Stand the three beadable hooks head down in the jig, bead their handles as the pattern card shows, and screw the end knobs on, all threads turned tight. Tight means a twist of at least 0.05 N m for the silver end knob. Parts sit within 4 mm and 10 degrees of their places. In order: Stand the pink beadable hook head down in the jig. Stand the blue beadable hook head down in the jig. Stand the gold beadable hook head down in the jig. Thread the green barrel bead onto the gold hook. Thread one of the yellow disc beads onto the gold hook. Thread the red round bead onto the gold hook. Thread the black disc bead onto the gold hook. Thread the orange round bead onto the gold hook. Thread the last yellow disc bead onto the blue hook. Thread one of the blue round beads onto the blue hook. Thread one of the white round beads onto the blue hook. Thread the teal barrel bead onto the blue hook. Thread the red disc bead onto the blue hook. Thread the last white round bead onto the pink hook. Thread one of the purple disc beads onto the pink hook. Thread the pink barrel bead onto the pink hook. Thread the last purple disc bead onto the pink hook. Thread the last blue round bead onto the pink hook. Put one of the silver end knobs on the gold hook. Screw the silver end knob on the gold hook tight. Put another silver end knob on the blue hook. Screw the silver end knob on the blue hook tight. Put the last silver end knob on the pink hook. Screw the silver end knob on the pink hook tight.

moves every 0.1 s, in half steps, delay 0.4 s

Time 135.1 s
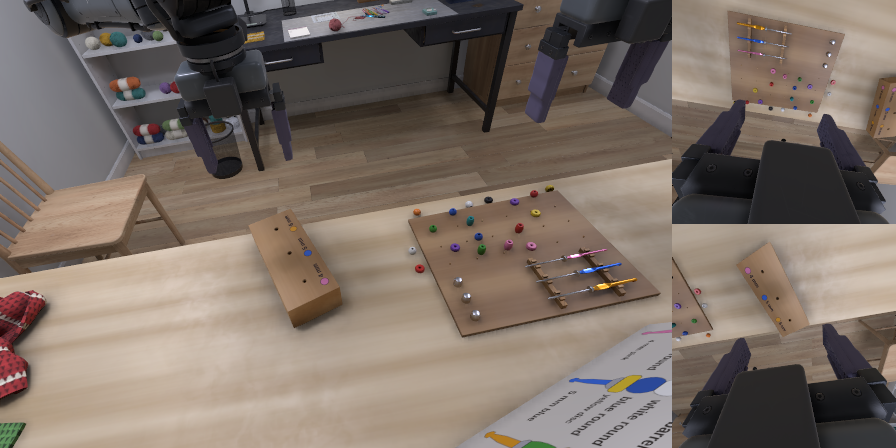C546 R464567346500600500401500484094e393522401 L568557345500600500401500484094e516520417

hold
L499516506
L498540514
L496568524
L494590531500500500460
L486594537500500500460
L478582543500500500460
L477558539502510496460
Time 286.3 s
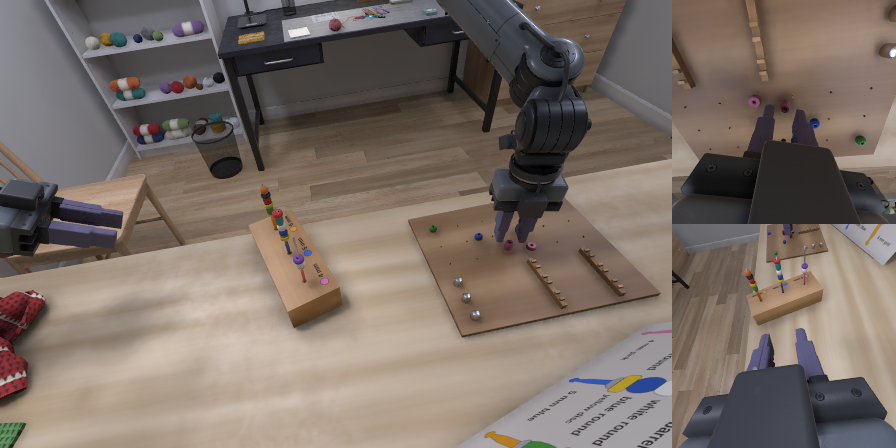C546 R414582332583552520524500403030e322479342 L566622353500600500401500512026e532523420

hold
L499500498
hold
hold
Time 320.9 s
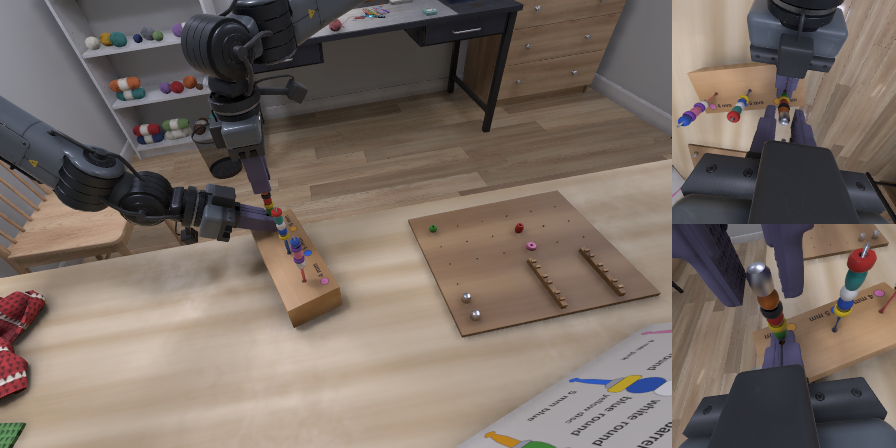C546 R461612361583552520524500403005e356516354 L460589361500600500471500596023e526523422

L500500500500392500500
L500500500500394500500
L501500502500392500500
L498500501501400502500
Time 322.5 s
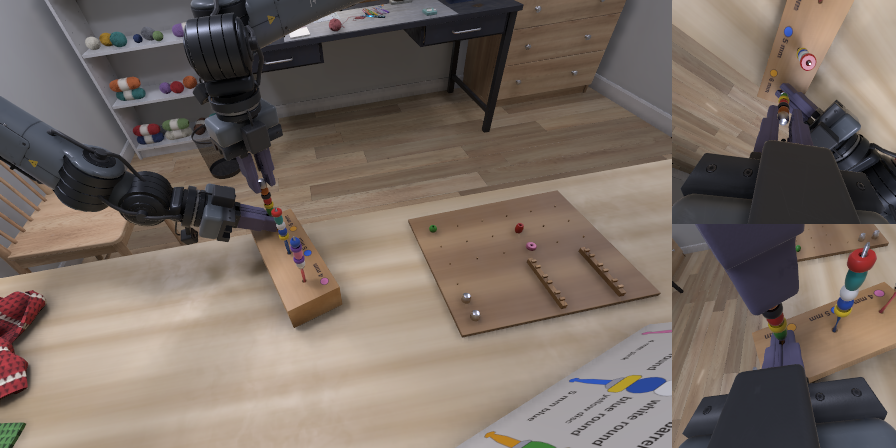C546 R461612361583552520524500403005e356516354 L460589361500600500422500438013e519525416

L500500500499594498500
L500500500500606500500
L500500500500608500500
L500500500500608500500
L500500500500608500500
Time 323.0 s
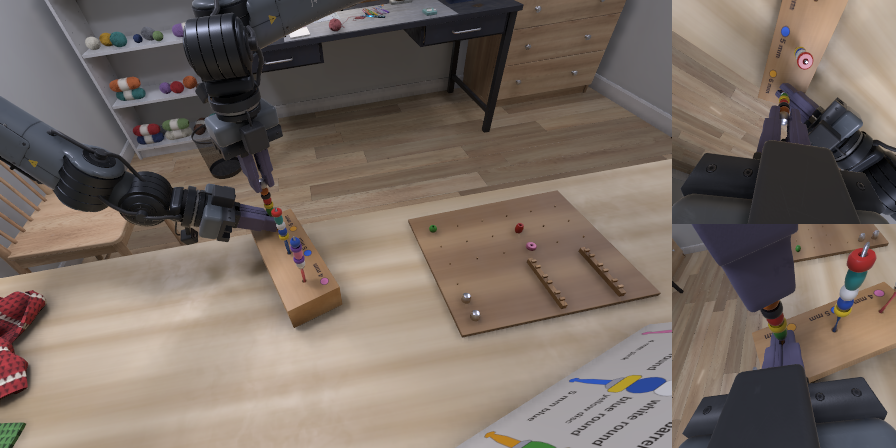C546 R461612361583552520524500403005e356516354 L460589361500600500413500450013e520525416

L500500500499608498500
L500500500497608500500
L500500500500608500500
L500500500500606500500
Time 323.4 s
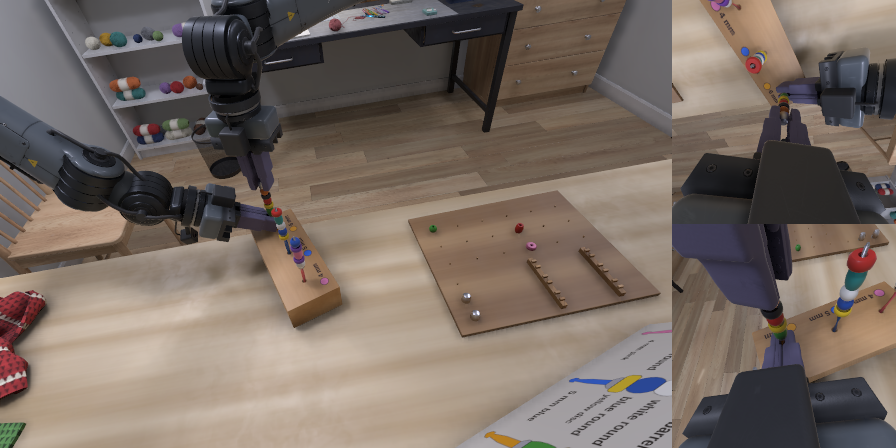C546 R461612361583552520524500403005e356516353 L460589361500600500405500531013e524524420

L500500500500606500500
L500500500500608500500
L500500500499608498500
L500500500497608500500
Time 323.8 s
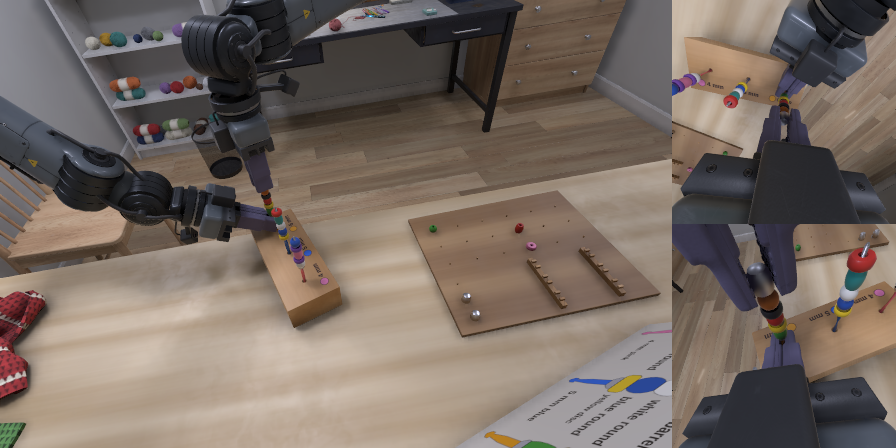C546 R461612361583552520524500403005e356516353 L460589361500600500459500591013e525524422

L500500500500608500500
L500500500500608500500
L500500500500608500500
L500500500500606500500
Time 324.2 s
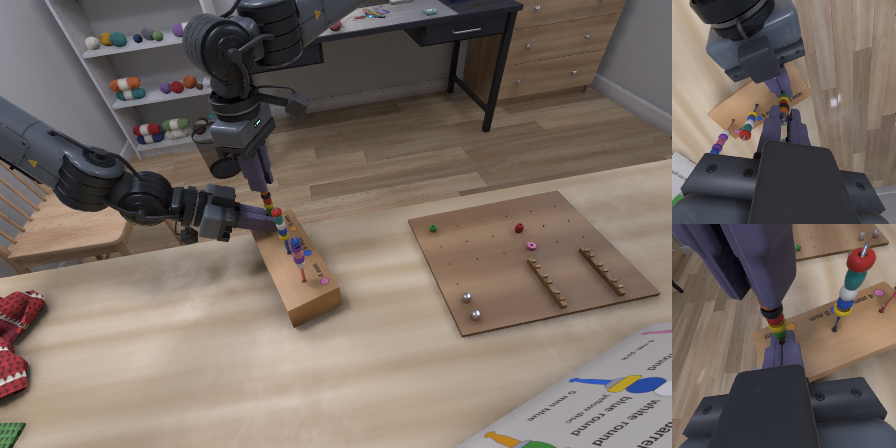C546 R461612361583552520524500403005e356516353 L460589361500600500540500592013e525524423

L499500498500606500500e493502495
L500500500500608500500
L500500500500608500500
L500500500500608500500
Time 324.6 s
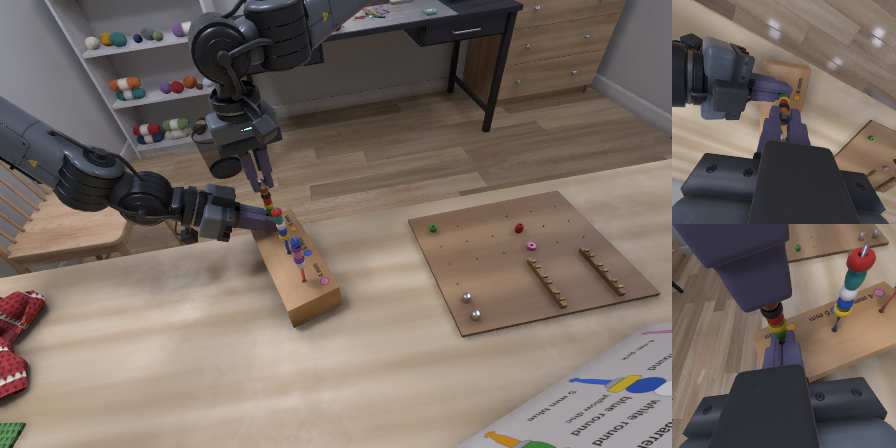C546 R461612361583552520524500403005e356516354 L460589361500600500595500532013e524524422

L498500501500608500500
L498500501500608500500
L500500500500608500500
L500500500500600500510
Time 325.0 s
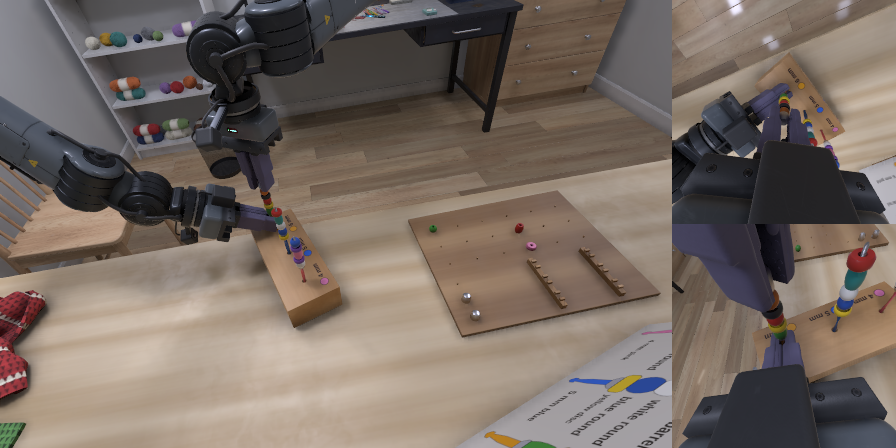C546 R461612361583552520523500403005e356516354 L460589361500600500588500452013e521524420

L500500500500562500500
hold
hold
hold
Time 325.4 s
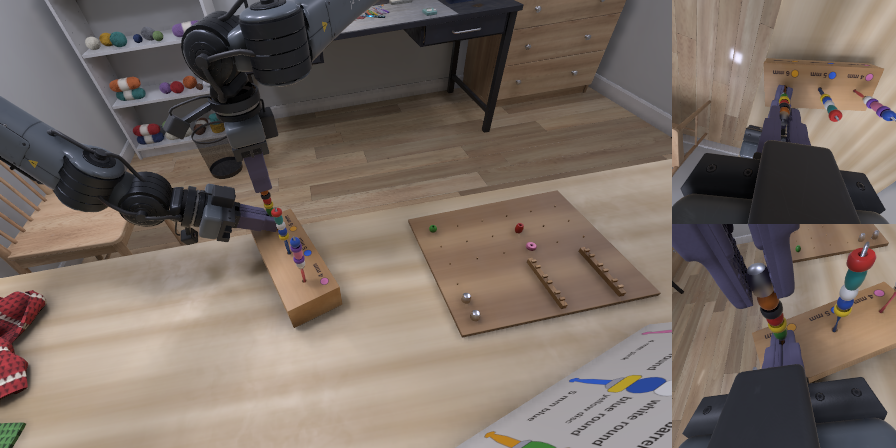C546 R461612361583552520523500403005e356516354 L460589361500600500523500403013e518525416

hold
L498500501500492500500
L498500501500454500500
L500500500500412500500
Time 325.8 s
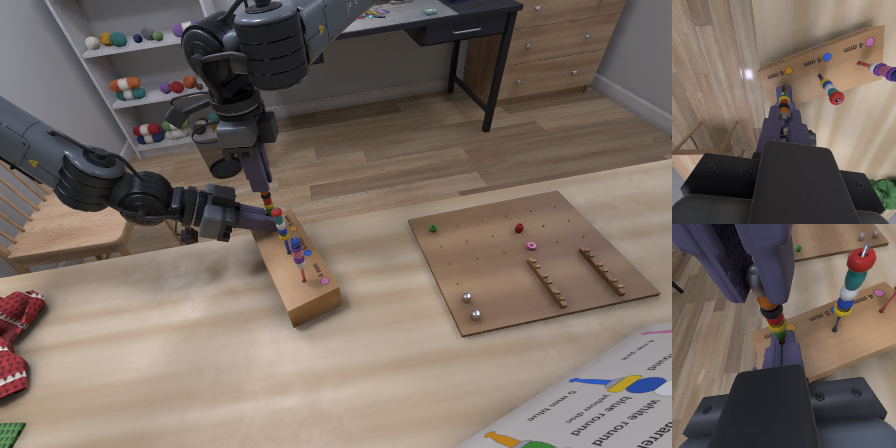C546 R461612361583552520524500403005e356516354 L460589361500600500496500400021e517526414

L500500500500394500500
L498500501501392502500
L498498501498394501500
L501500502500394500500
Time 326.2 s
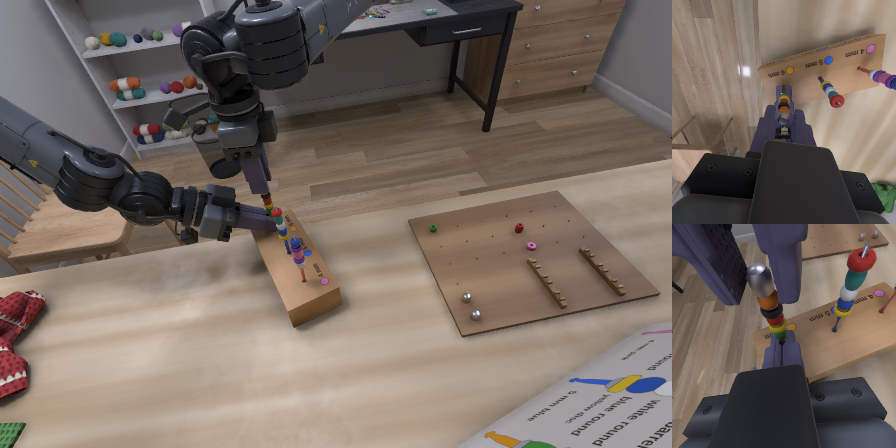C546 R461612361583552520524500403005e356516354 L460589361500600500511500401023e517526415

L502500499500392500500
L500500500500392500500
L500500500500392500500
L498500501498392501500
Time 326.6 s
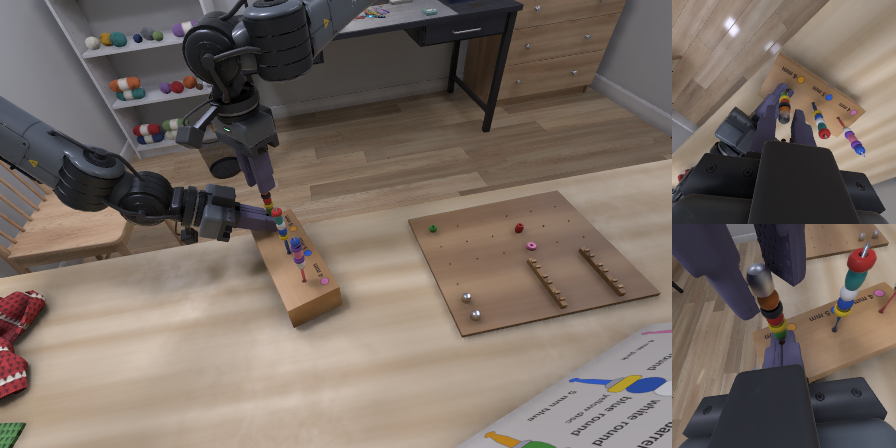C546 R461612361583552520524500403005e356516354 L460589361500600500580500440023e520525419

L500500500500392500500
L502500499500394500500
L498500501500394500500
L501500502500392500500
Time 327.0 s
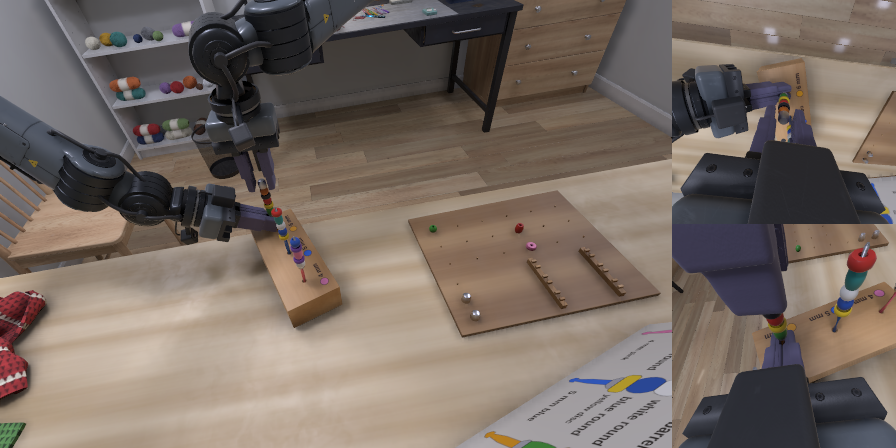C546 R461612361583552520524500403005e356516354 L460589361500600501598500520023e523524422

L500500500500392500500
L500500500500392500500
L500500500500392500500
L498500501500392500500
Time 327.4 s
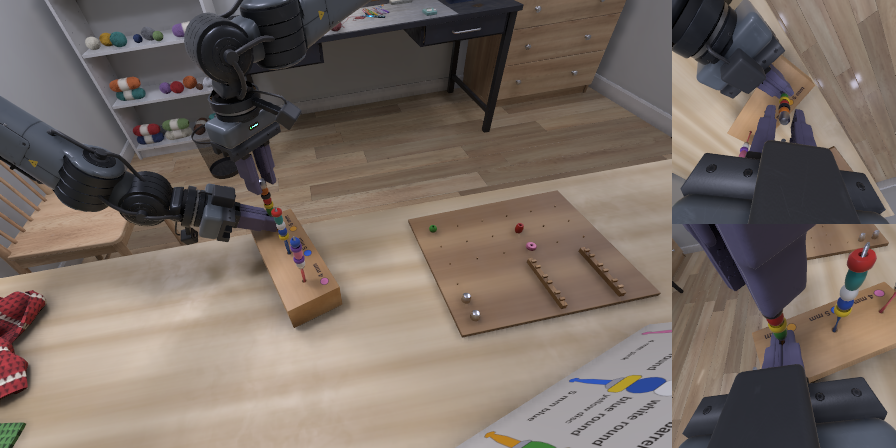C546 R461612361583552520524500403005e356516354 L460589361500600500552500586023e525523423

L498500501500394500500e492504486
L500500500501394502500
L500500500500392500500
L500500503502392499500
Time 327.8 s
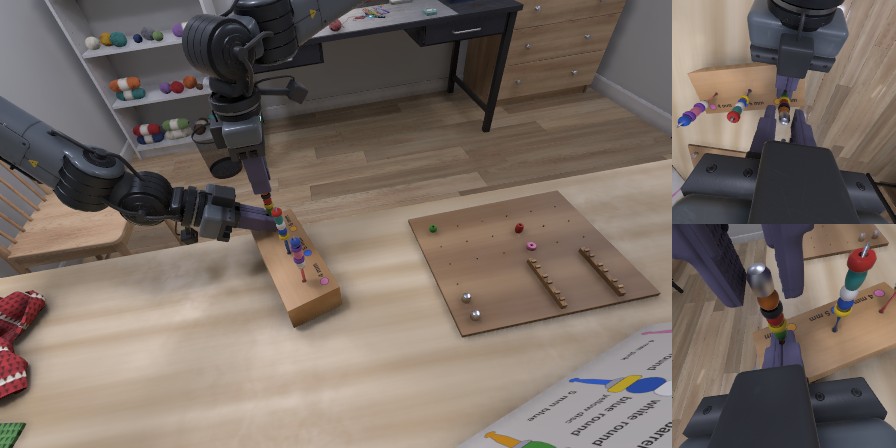C546 R461612361583552520524500403005e356516354 L460589361500600500471500596023e526523422

L500500500502392499500
L500500500500392500500
L500500500500392500500
L498500501501400502500
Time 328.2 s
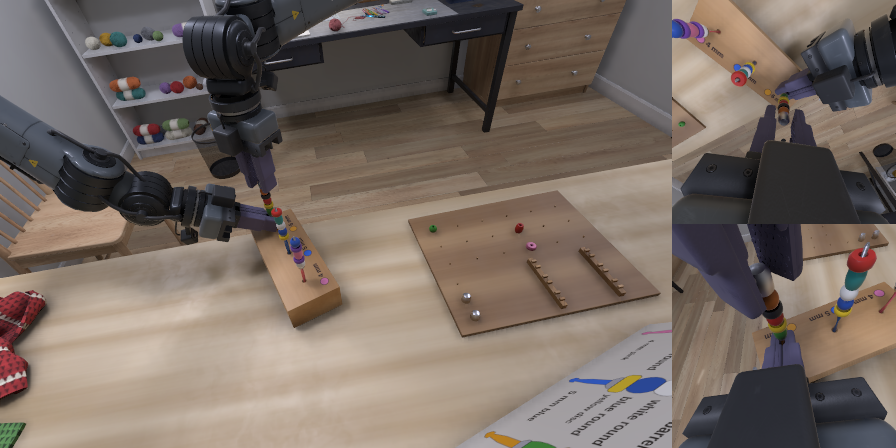C546 R461612361583552520524500403005e356516354 L460589361500600500410500543023e524524420

L500500500500440500500
L500500500500480500500
hold
L500502503500502500477
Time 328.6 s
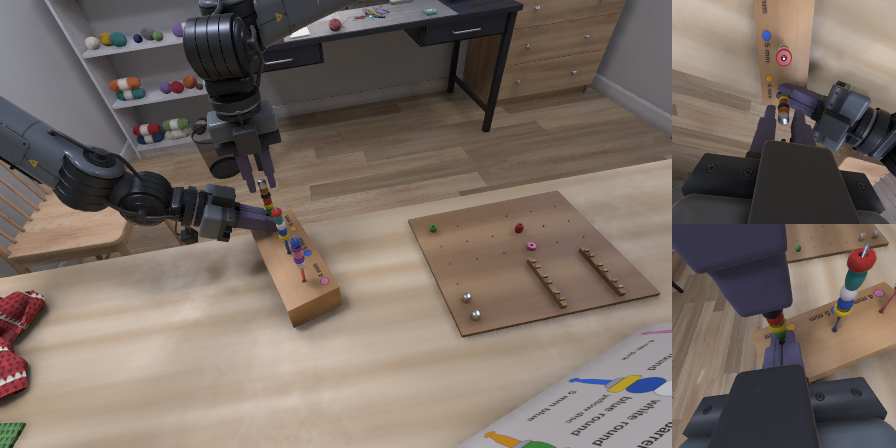C546 R461612361583552520524500403005e356516354 L460589361500600500408500462023e520525417

hold
hold
L500500500
hold
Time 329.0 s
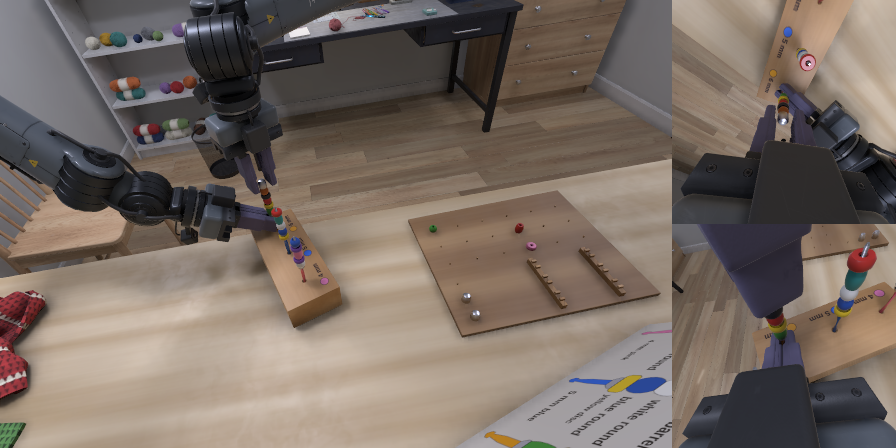C546 R461612361583552520524500403005e356516354 L460589361499600500422499438023e518525416

hold
hold
hold
L500500500500546500500
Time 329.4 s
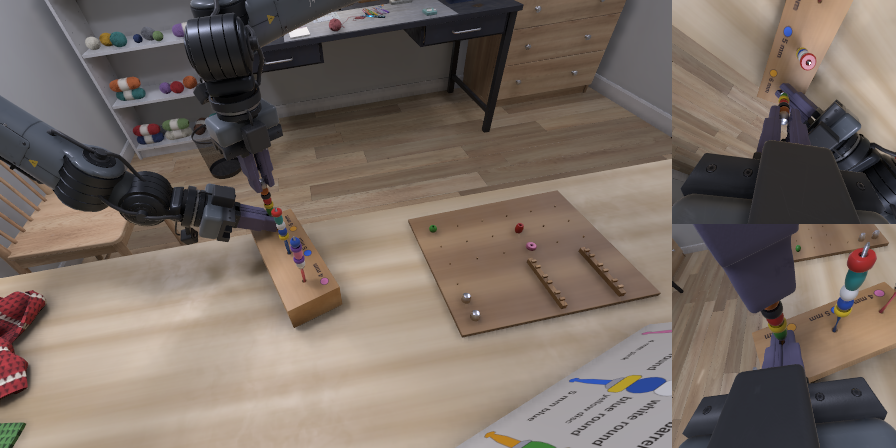C546 R461612361583552520524500403005e356516354 L460589361499600500421499438013e518525417

L500500500499592498500
L500500500499608498500
L499500498500608500500
L499500498500608500500
L500500500499608498500
L500500500497608500500
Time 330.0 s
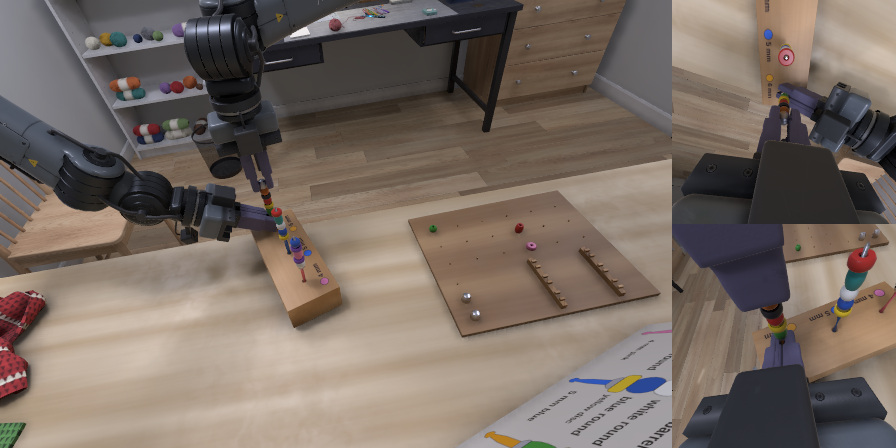C546 R461612361583552520524500403005e356516354 L460589361500600500402500479013e521525418

L500500500498608501500
L500500500499608498500
L500500500499608498500
L500500500500608500500
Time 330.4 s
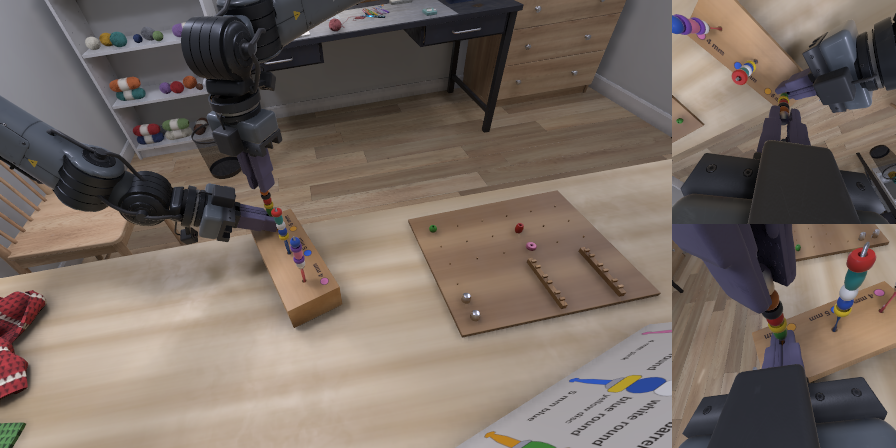C546 R461612361583552520524500403005e356516354 L460589361500600500419500558013e524524420

L500500500500606500500
L499500498499606498500
L500500500500608500500
L500500500498608501500
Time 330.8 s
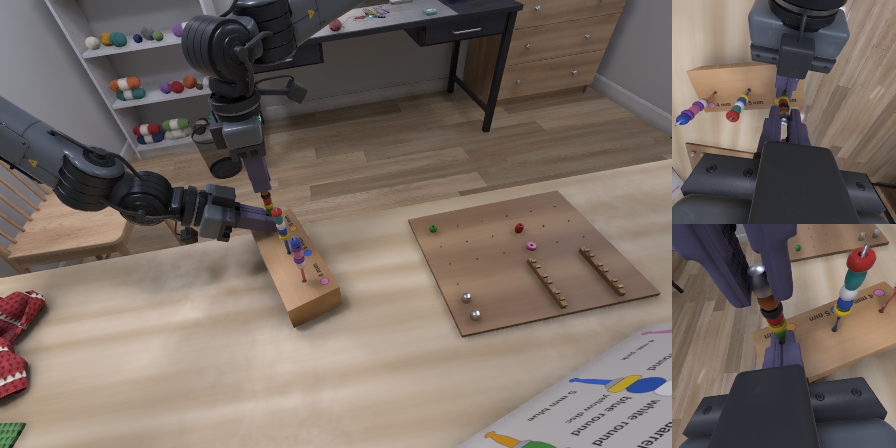C546 R461612361583552520524500403005e356516354 L460589361500600500489500599013e526523422

L500500500498606501500
L500500500500608500500
L500500500500608500500
L500500500500606500500e493504495
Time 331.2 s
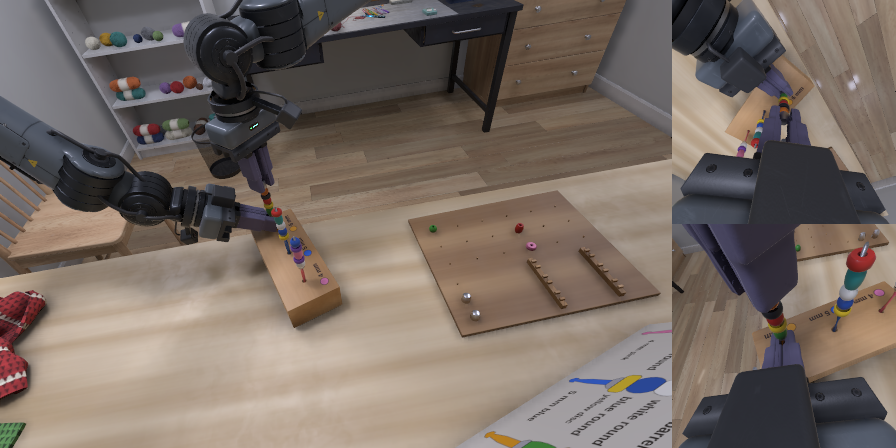C546 R461612361583552520524500403005e356516354 L460589361500600500566500575013e525523423

L500500500500606500500
L498500501500608500500
L500500500500608500500
L500500500500608500500
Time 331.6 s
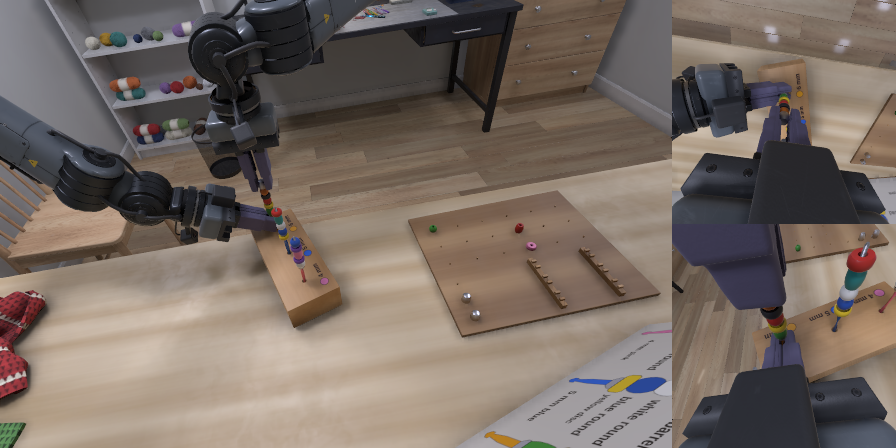C546 R461612361583552520523500403005e356516354 L460589361500600500600500501013e523524421

L500500500500608500500
L500500500500608500500
L500500500500600500510e486504486
L500500500500560500500
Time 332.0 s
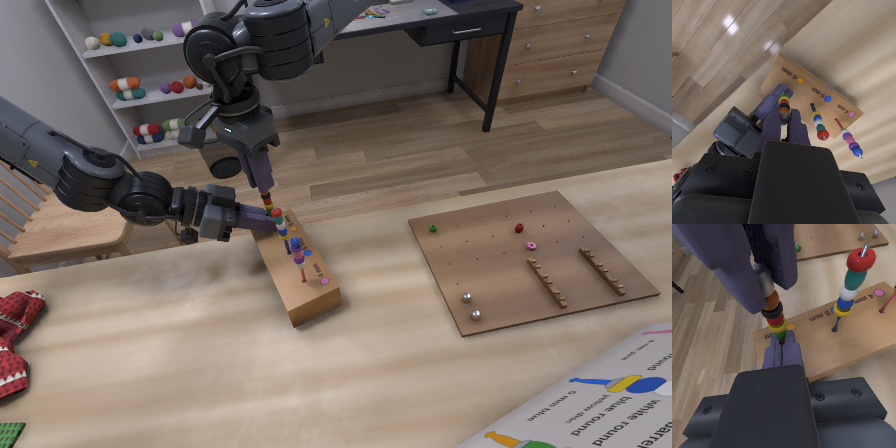C546 R461612361583552520524500403005e356516354 L460589361500600500568500427013e520525419

L498500501500520500500
hold
hold
L500500500
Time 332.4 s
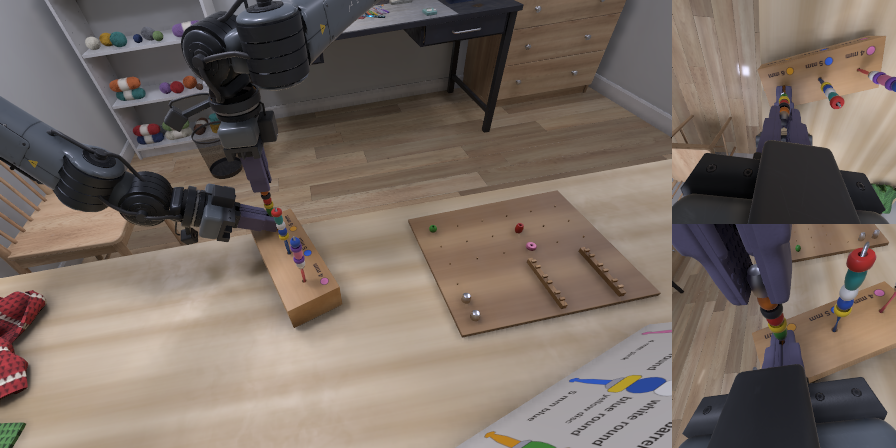C546 R461612361583552520524500403005e356516354 L460589361500600500499500400013e517526415

L500500500500490500500
L500500500500452500500
L498500501501412502500
L500500503501396502500
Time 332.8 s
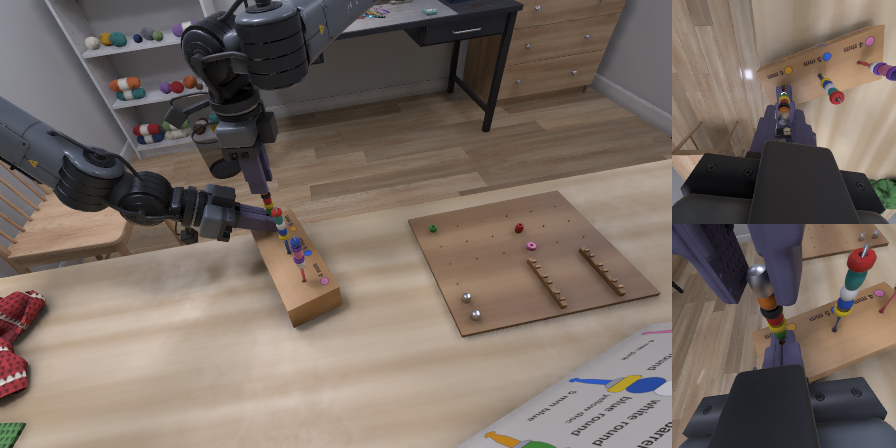C546 R461612361583552520524500403005e356516354 L460589361500600500495500400023e517526414

L500500500500392500500
L500498500500392500500
L500500500500392500500
L500500500500392500500
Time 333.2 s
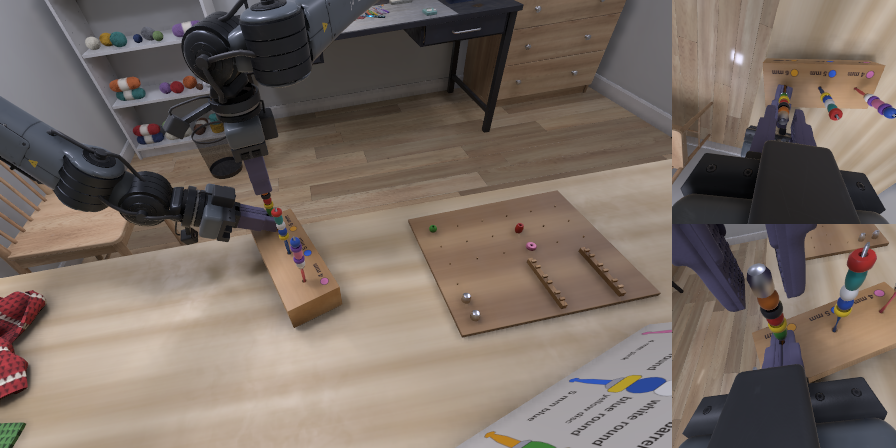C546 R461612361583552520524500403005e356516354 L460590361500600500540500408023e518525417

L500500500500392500500
L498500501500394500500
L500500500500394500500
L500500500500392500500
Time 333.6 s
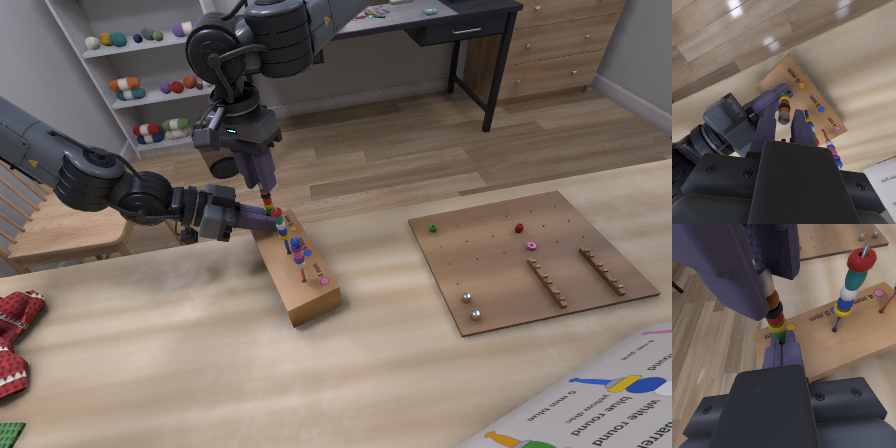C546 R461612361583552520524500403005e356516354 L460589361500600500595500468023e521525421

L498500501500392500500
L500500500500392500500
L500500500500392500500
L500500500500394500500
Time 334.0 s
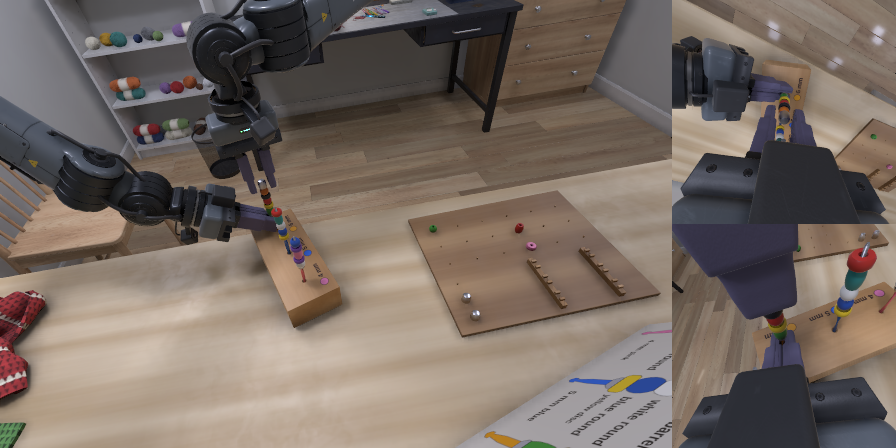C546 R461612361583552520524500403005e356516354 L460589361500600501587500549023e523524423

L500500500500394500500
L500500500500392500500
L501500502502392499500
L501500502502392499500
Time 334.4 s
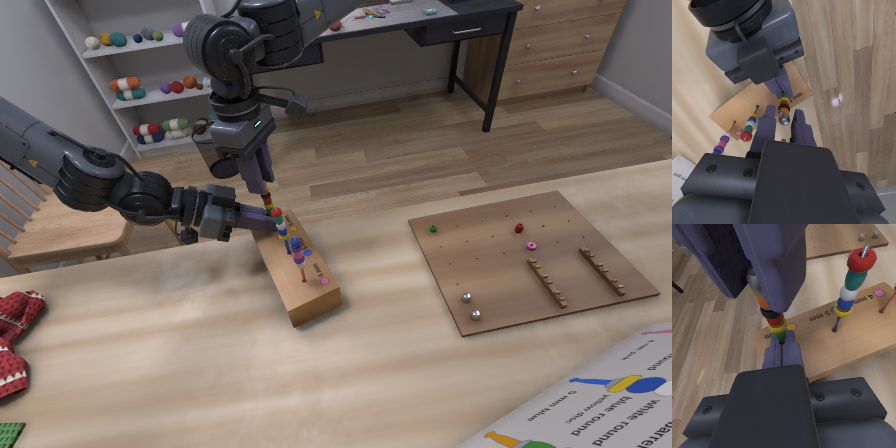C546 R461612361583552520524500403005e356516354 L460589361499600500523500597023e525524423

L498500501500392500500e491504482
L500500500500392500500
L498500501500392500500
L500500500500392500500
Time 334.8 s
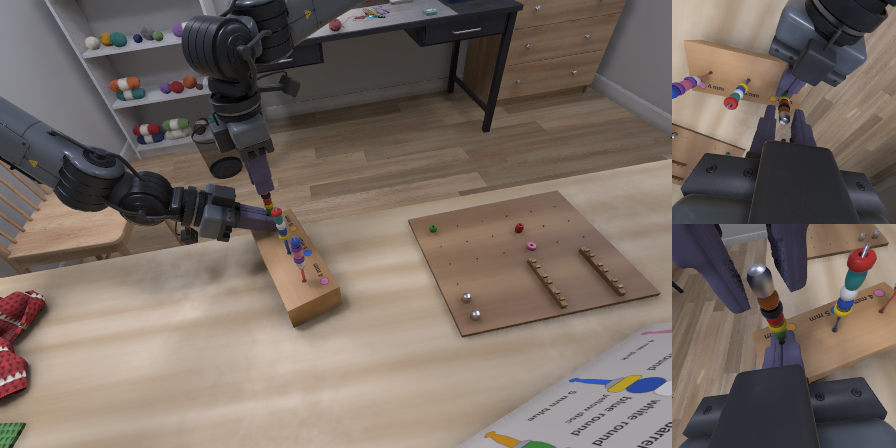C546 R461612361583552520524500403005e356516354 L460589361500600500443500582023e525524422

L500500500500392500500
L500500500500394500500
L498500501503400500500
L500502500502438499500
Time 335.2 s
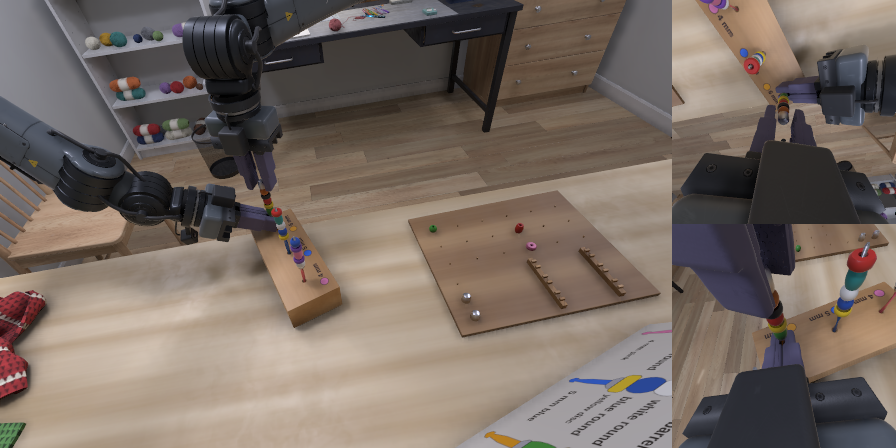C546 R461612361583552520524500403005e356516354 L460589361500600500401500513023e523525419

L500500500500480500500
hold
L500500500500502500477
hold
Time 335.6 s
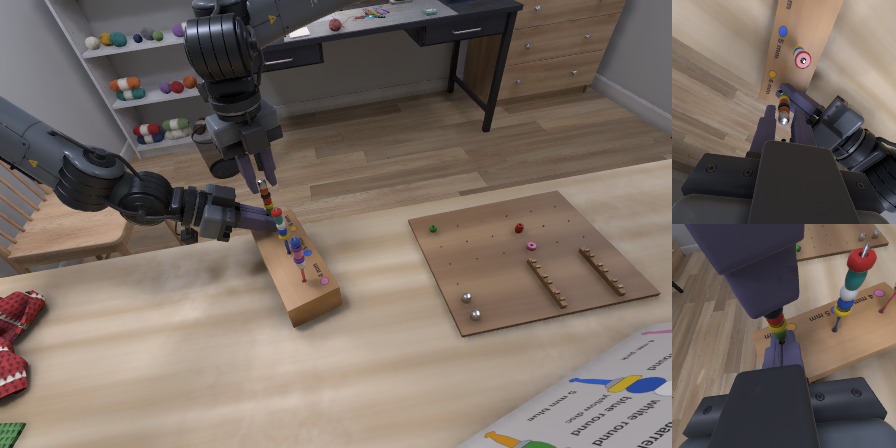C546 R461612361583552520524500403005e356516354 L460589361500600500419500441023e519525416

hold
hold
hold
hold
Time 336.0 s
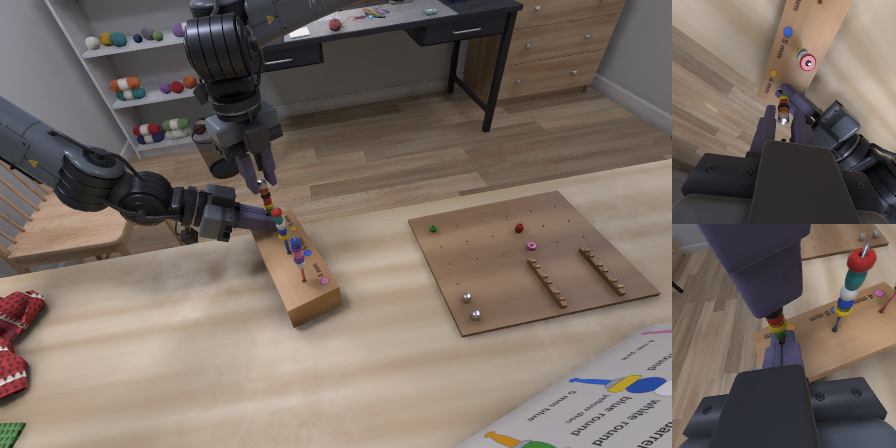C546 R461612361583552520524500403005e356516354 L460589361500600500421500438023e518525416

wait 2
L498500501500546500500
L498500501500592500500
L498500501500608500500
L498500501499608498500
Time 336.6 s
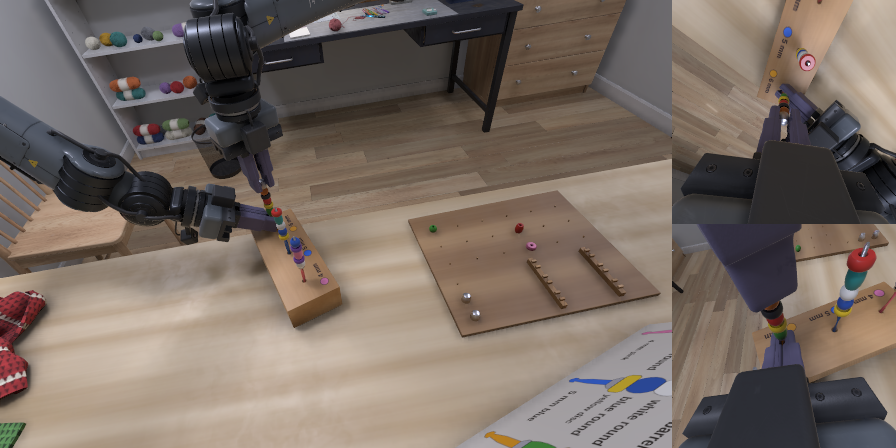C546 R461612361583552520524500403005e356516354 L460589361500600500421500438013e519525416

L500500500499608498500
L500500500500608500500
L500500500500606500500
L500500500500608500500
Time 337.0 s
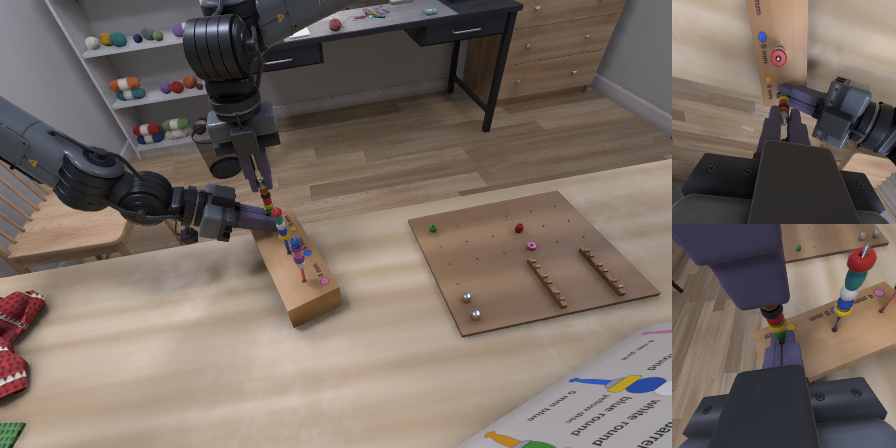C546 R461612361583552520524500403005e356516354 L460589361500600500401500489013e522525418

L500500500500608500500
L500500500497608500500
L500500500498608501500
L500500500500606500500
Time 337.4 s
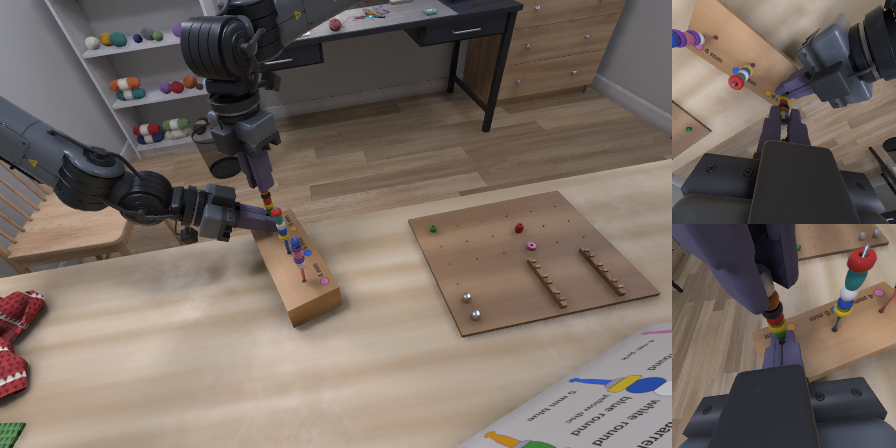C546 R461612361583552520524500403005e356516354 L460589361500600500425500566013e525524421

L500500500499606498500
L502500499498608501500
L502500499500608500500
L500500500499606498500
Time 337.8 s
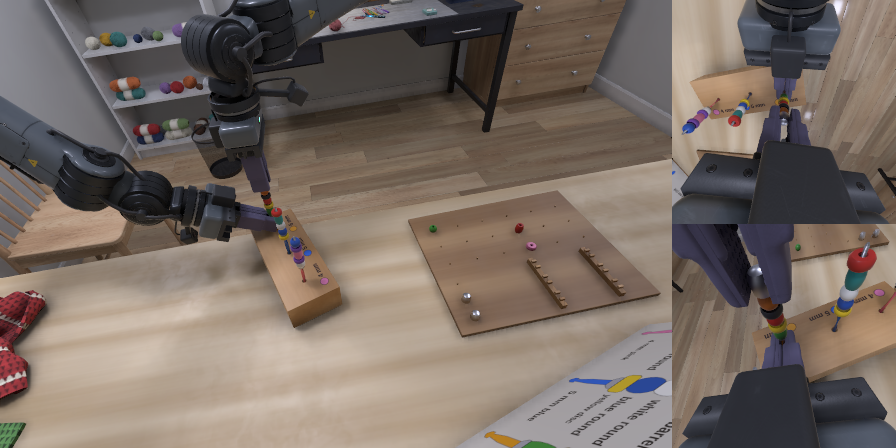C546 R461612361583552520523500403005e356516354 L460589361500600500500500600013e525524423

L502500499498606501500
L502500499498608501500
L499500498500608500500
L499500498500606500500e490502490
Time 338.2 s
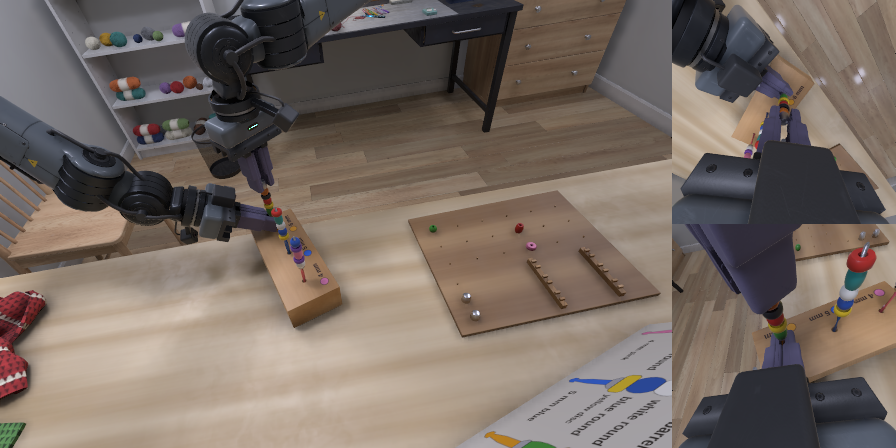C546 R461612361583552520523500403005e356516353 L460589361500600500574500568013e524524423

L500500500500606500500
L500500500498608501500
L499500498500608500500
L499500498500608500500
